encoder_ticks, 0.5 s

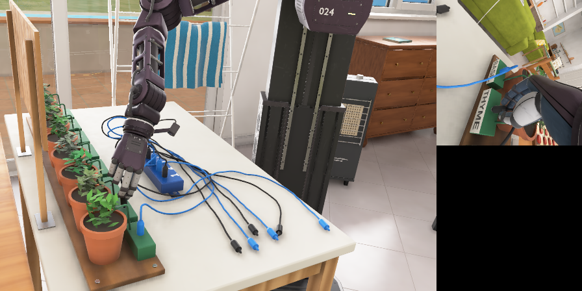R joints 22 66 -59 77 29 -21 32, 447 -459 82, 4 -29 -95, 99 14 0, 10, tips 13 27 105, 20 50 106, 5 51 106, -8 34 55, -18 33 50. Torso joints 817. Base. Camera 1209 -298 536, -92 3 -40, -1 100 9
2303,2804,1381,2922,2373,1812,2411,10,13,27,105,20,50,106,5,51,106,-8,34,55,-18,33,50,817,0,0,2048

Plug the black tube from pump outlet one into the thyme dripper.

2304,2801,1380,2918,2374,1813,2410,0,16,53,93,17,36,101,4,38,99,-8,34,54,-18,33,48,817,0,0,2048
